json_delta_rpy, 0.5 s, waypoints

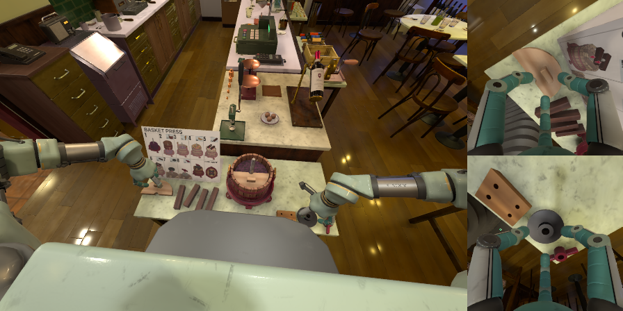R 328 -283 715, 0 0 -100, 31 -95 0, 59, tips 0 -37 146, 33 19 146, -32 19 146. L 399 388 722, 0 0 -100, 100 3 0, 47, tips 0 32 146, 27 -15 146, -27 -16 147. Base. Head 5 54. Camera 98 7 1388, 58 6 -81, 9 -100 0

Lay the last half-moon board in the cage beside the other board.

{"right": {"position": {"x": -0.1, "y": 0.0, "z": 0.1}, "thumb": {"thumb_x": 0.0, "thumb_y": -0.1, "thumb_z": 0.0}, "index": {"index_x": -0.7, "index_y": 0.4, "index_z": 0.4}, "middle": {"middle_x": -0.1, "middle_y": 0.0, "middle_z": -0.1}}, "left": {"position": {"x": -1.0, "y": -1.6, "z": -10.4}, "grip": 0.27, "thumb": {"thumb_x": 0.0, "thumb_y": -3.9, "thumb_z": 0.0}, "index": {"index_x": -3.8, "index_y": 1.9, "index_z": 0.0}, "middle": {"middle_x": 4.0, "middle_y": 1.9, "middle_z": 0.0}}, "base": {"forward": 0.1, "left": -0.2, "turn_left": 0.0}}
